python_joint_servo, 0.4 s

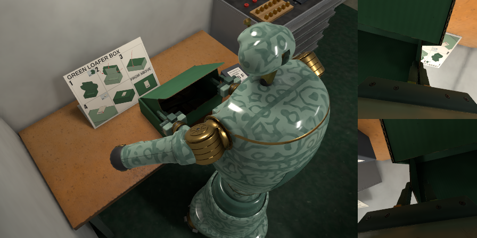R joints 37 46 -89 133 -13 -107 126, 410 -163 171, 98 -1 -21, 1 100 0, 29. L joints 62 43 -117 133 5 -126 152, 412 168 170, 98 1 -21, -1 100 -2, 2. Torso joints 337. Base. Camera -211 551 1189, 44 -35 -83, -63 -78 -1
right.servo_j([0.642, 0.811, -1.554, 2.329, -0.235, -1.861, 2.191])
right.gripper.move(0.029)
left.servo_j([1.080, 0.750, -2.034, 2.323, 0.082, -2.198, 2.651])
left.gripper.move(0.002)
torso.move(0.337)
base.move(0.000, 0.000, 0.000)

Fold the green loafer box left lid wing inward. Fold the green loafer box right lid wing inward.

right.servo_j([0.640, 0.820, -1.559, 2.350, -0.228, -1.866, 2.173])
right.gripper.move(0.030)
left.servo_j([1.083, 0.745, -2.032, 2.324, 0.107, -2.199, 2.628])
left.gripper.move(0.000)
